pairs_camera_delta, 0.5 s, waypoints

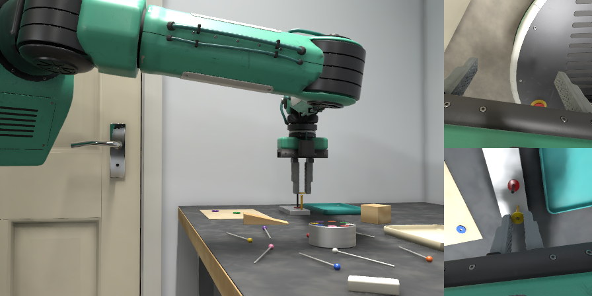R 189 96 1075, -1 100 -2, 99 1 11, 17. L -608 599 967, 6 100 4, 60 0 -80, 110. Camera 979, 0 -100 3

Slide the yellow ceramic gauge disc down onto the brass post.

R: position x=+0 y=+4 z=+0 rotation rx=+0.0 ry=+0.0 rz=+0.1 grip=-6 | L: position x=+0 y=+0 z=+0 rotation rx=+0.0 ry=+0.0 rz=-0.1
